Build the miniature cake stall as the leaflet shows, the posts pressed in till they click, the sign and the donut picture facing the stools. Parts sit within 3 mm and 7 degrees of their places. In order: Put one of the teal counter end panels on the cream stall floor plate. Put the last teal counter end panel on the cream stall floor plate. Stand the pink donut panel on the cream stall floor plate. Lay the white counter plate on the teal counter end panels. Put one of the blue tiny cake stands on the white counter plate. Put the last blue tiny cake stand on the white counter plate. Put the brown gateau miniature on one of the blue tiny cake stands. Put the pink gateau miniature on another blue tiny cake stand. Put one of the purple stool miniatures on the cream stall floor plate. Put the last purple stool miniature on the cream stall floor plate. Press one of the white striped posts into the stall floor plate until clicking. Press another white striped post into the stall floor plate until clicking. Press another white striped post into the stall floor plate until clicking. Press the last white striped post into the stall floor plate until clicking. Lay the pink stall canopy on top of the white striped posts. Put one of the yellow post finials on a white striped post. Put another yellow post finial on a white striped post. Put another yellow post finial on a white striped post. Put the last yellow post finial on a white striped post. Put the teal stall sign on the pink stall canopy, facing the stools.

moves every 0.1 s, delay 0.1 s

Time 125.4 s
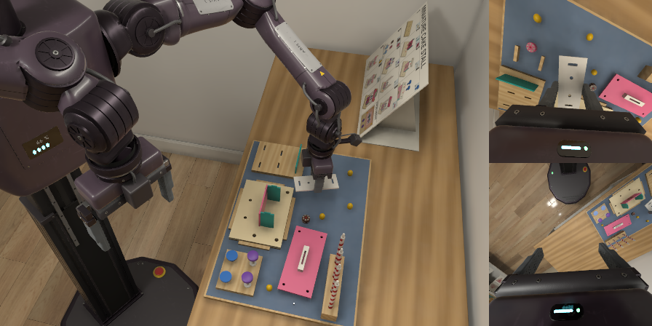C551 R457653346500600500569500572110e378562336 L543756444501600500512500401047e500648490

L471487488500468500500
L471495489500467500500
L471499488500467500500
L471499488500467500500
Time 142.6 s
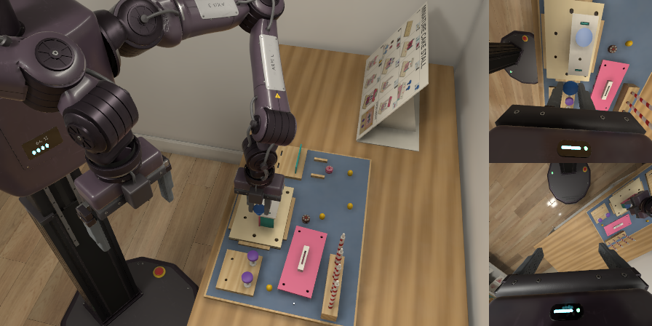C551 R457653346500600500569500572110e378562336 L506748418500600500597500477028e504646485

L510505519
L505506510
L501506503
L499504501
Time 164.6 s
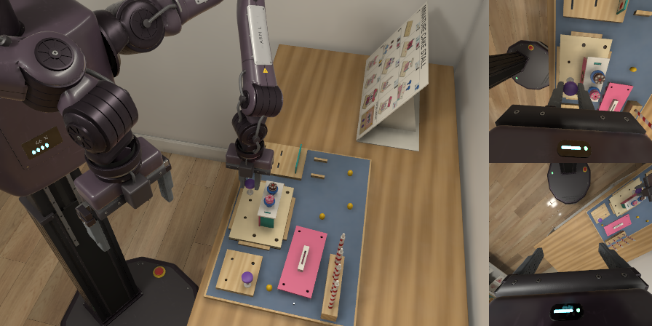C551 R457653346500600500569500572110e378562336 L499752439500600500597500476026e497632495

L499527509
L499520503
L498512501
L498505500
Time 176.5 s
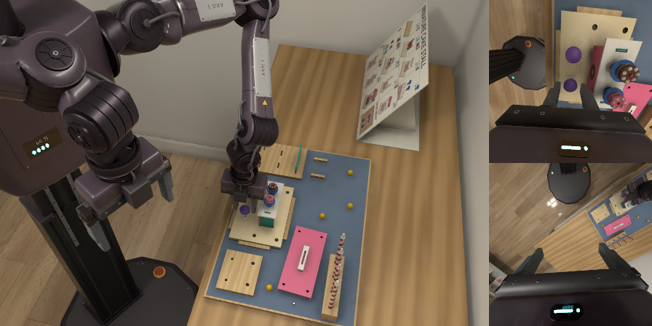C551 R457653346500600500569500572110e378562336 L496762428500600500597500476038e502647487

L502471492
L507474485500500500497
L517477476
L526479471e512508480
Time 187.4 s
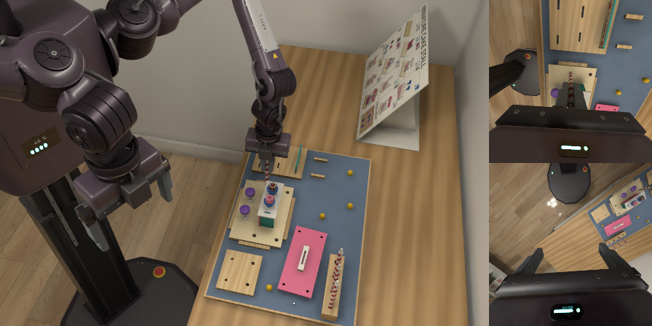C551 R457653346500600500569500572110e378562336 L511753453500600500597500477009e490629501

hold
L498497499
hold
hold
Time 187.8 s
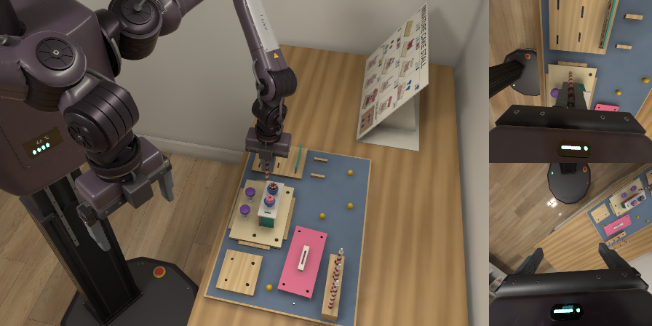C551 R457653346500600500569500572110e378562336 L511752453500600500597500476009e490629501

hold
L499500500
L499501500500500500512
hold
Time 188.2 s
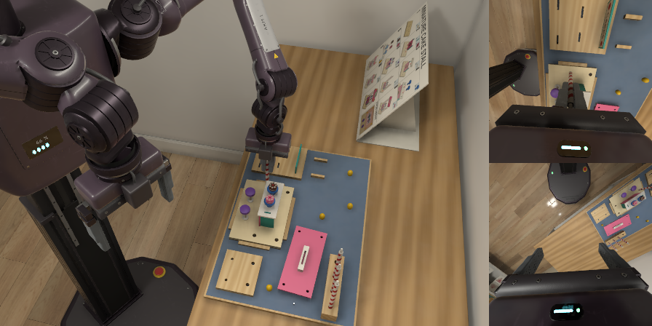C551 R457653346500600500569500572110e378562336 L511753453500600500597500476009e490629501

hold
L498499500500500500500
hold
hold
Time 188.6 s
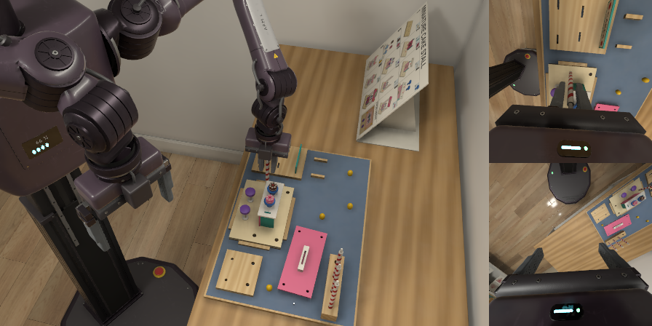C551 R457653346500600500569500572110e378562336 L511753453500600500597500476021e490629501

hold
hold
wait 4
L498492500
L498484500
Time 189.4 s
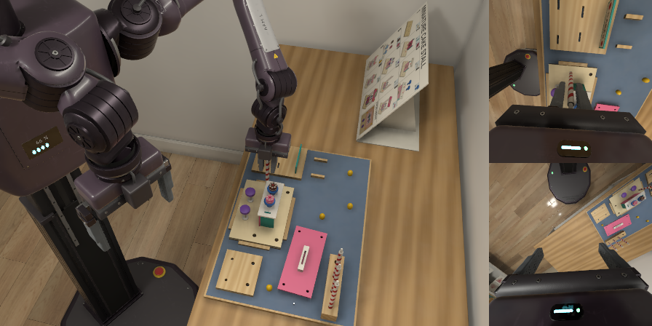C551 R457653346500600500569500572110e378562336 L511752453500600500597500476021e490629501

L498474501e485495511
L498467500
L499466500
L499470500
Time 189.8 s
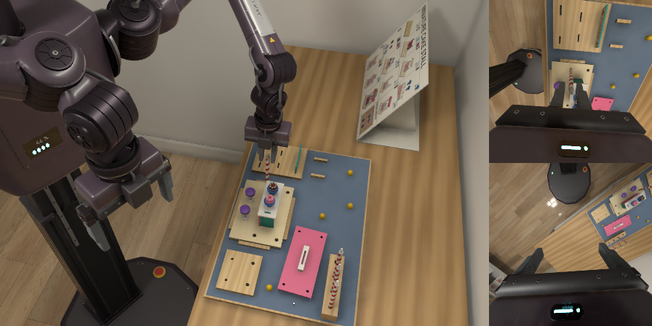C551 R457653346500600500569500572110e378562336 L511740453500600500597500476021e484627505

L499478498
L501486496
L506492488
L511495478
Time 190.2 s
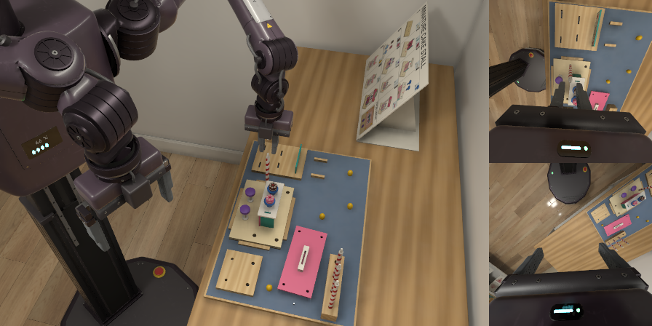C551 R457653346500600500569500572110e378562336 L512732451500600500597500477021e480625507

L516498468
L520499461
L522500458
L522500458500500500503
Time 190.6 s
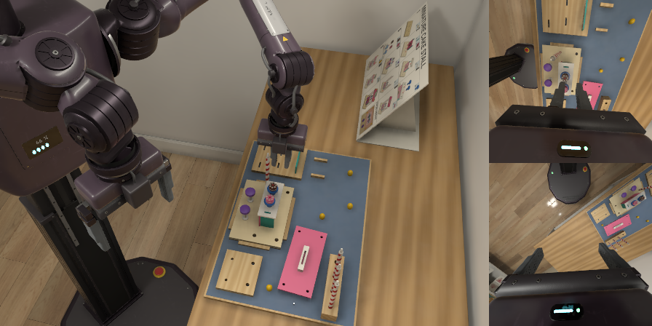C551 R457653346500600500569500572110e378562336 L520731437500600500597500476021e492630500

L521499458
L521499457
L522499457500500499500e526510461
L522499458
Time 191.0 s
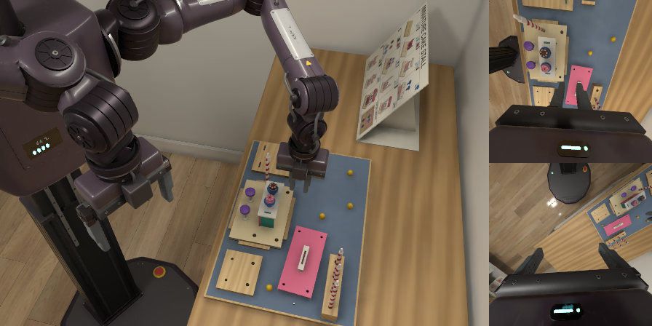C551 R457653346500600500569500572110e378562336 L531732415500600500597500476024e508638480

L522499458
L521500457
L522499457
L521499459
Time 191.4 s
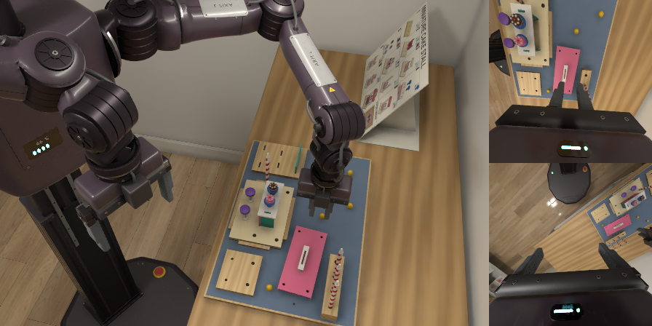C551 R457653346500600500569500572110e378562336 L542732397500600500597500476024e515641462

L519500463
L516500468
L511502478
L505504488
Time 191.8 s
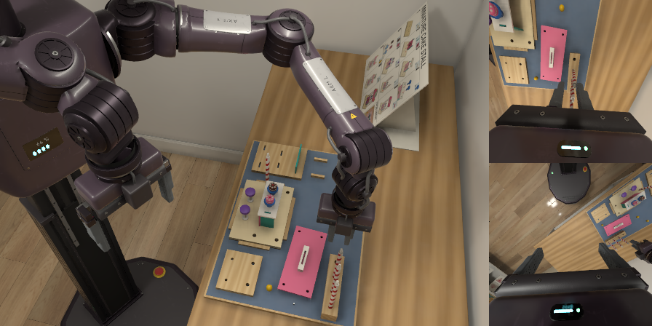C551 R457653346500600500569500572110e377562336 L549732383500600500597500476024e518643448

L501504496
L499503500
hold
hold
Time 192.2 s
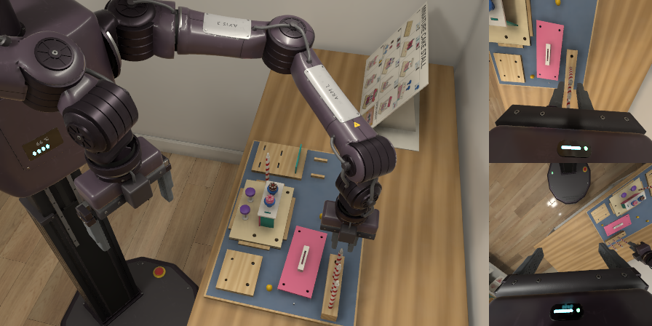C551 R457653346500600500569500572110e377562336 L550734382500600500597500476024e518644444

hold
L499506499e500501493
L499515500e499504493
L498522501e499508491
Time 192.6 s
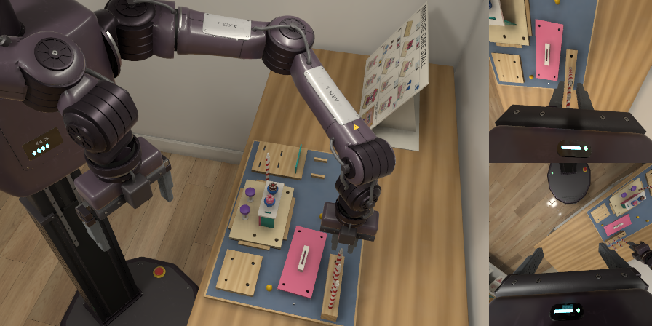C551 R457653346500600500569500572110e378562336 L550737381500600500597500476024e518644444

L498526500
L499527500
L499526500
L498519500
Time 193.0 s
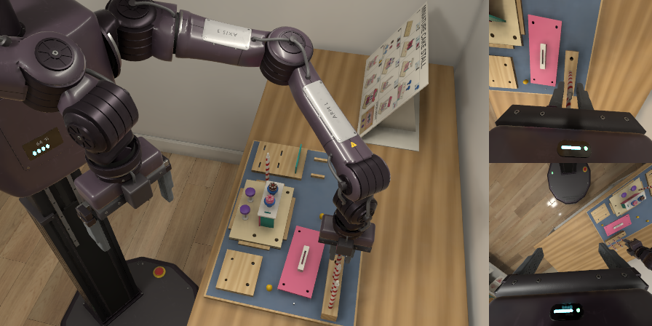C551 R457653346500600500569500572110e378562336 L551750381500600500597500476024e516650440

L498511500
L498504500
hold
hold
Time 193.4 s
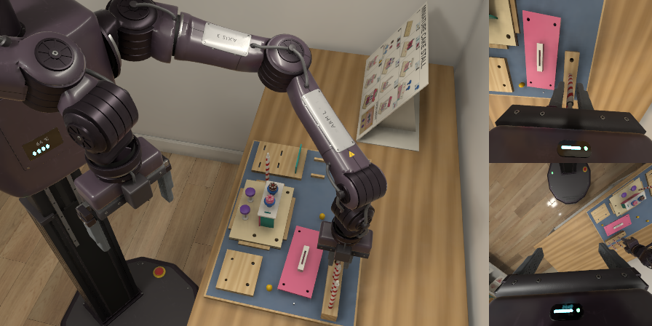C551 R457653346500600500569500572110e377562336 L550753381500600500597500476024e516651439

L498499500500500500476
hold
hold
hold
hold
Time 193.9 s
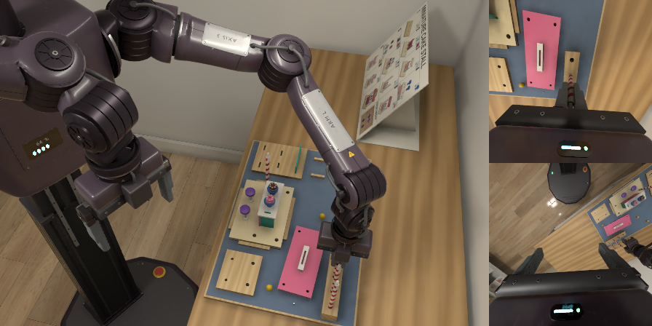C551 R457653346500600500569500572110e378562336 L550753381500600500597500476009e516651439

L499498501
hold
hold
hold
L498492500
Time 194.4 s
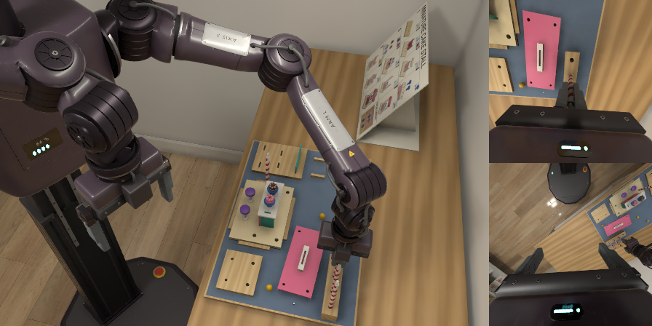C551 R457653346500600500569500572110e378562336 L550753381500600500597500476009e516651439

L498484500
L498478500
L498476501
L497480503
